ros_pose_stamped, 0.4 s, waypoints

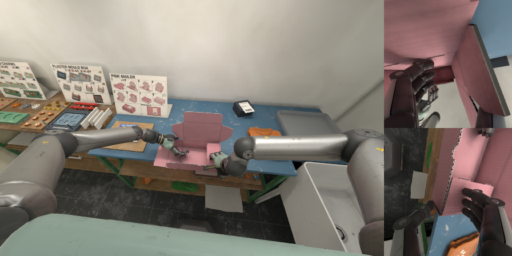R 443 -91 897, 42 13 -90, 84 31 44, 54, tips 0 -36 145, 23 35 147, 0 36 146, -23 36 147. L 558 91 863, 9 -87 -49, 97 -4 25, 54, tips 0 37 145, 23 -36 146, 0 -34 146, -23 -34 147. Base. Head 6 49. Camera 130 9 1539, 65 7 -75, 10 -99 0
right_pose: {position: {x: 0.4432, y: -0.0915, z: 0.8971}, orientation: {x: 0.558, y: 0.798, z: 0.181, w: 0.139}}
right_gripper: {position: 0.0538}
right_thumb: {thumb_x: 0.0000, thumb_y: -0.0360, thumb_z: 0.1448}
right_index: {index_x: 0.0230, index_y: 0.0355, index_z: 0.1467}
right_middle: {middle_x: 0.0000, middle_y: 0.0355, middle_z: 0.1465}
right_ring: {ring_x: -0.0230, ring_y: 0.0361, ring_z: 0.1467}
left_pose: {position: {x: 0.5578, y: 0.0915, z: 0.8632}, orientation: {x: 0.665, y: 0.547, z: -0.281, w: 0.422}}
left_gripper: {position: 0.0536}
left_thumb: {thumb_x: 0.0000, thumb_y: 0.0373, thumb_z: 0.1450}
left_index: {index_x: 0.0230, index_y: -0.0357, index_z: 0.1456}
left_middle: {middle_x: 0.0000, middle_y: -0.0340, middle_z: 0.1465}
left_ring: {ring_x: -0.0230, ring_y: -0.0342, ring_z: 0.1467}
base: {forward: 0.0000, left: 0.0000, turn_left: 0.000}
head: {pan: 0.104, tilt: 0.854}

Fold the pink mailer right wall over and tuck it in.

right_pose: {position: {x: 0.4484, y: -0.1030, z: 0.8971}, orientation: {x: 0.506, y: 0.843, z: 0.126, w: 0.135}}
right_gripper: {position: 0.0584}
right_thumb: {thumb_x: 0.0000, thumb_y: -0.0384, thumb_z: 0.1449}
right_index: {index_x: 0.0230, index_y: 0.0370, index_z: 0.1468}
right_middle: {middle_x: 0.0000, middle_y: 0.0366, middle_z: 0.1465}
right_ring: {ring_x: -0.0230, ring_y: 0.0364, ring_z: 0.1466}
left_pose: {position: {x: 0.5596, y: 0.0937, z: 0.8552}, orientation: {x: 0.671, y: 0.546, z: -0.274, w: 0.419}}
left_gripper: {position: 0.0508}
left_thumb: {thumb_x: 0.0000, thumb_y: 0.0356, thumb_z: 0.1449}
left_index: {index_x: 0.0230, index_y: -0.0328, index_z: 0.1470}
left_middle: {middle_x: 0.0000, middle_y: -0.0345, middle_z: 0.1470}
left_ring: {ring_x: -0.0230, ring_y: -0.0346, ring_z: 0.1468}
base: {forward: 0.0000, left: -0.0001, turn_left: -0.001}
head: {pan: 0.107, tilt: 0.854}
